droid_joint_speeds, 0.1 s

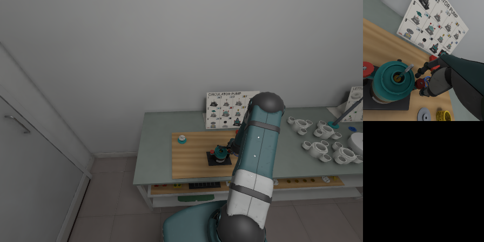R joints 32 57 114 -28 0, 500 -258 868, -1 0 -100, 85 -53 -1, 6, tips -1 31 124, 31 60 126, 7 44 70. Torso joints 787. Camera 19 158 1739, 67 -12 -73, -18 -98 0

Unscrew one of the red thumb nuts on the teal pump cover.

[0.00, 0.00, 0.00, 0.00, 0.00, 0.82, 0.061, -0.013, -0.002, -0.052, 0.015, -0.001, 0.000, 0.000, 0.000, 0.000]
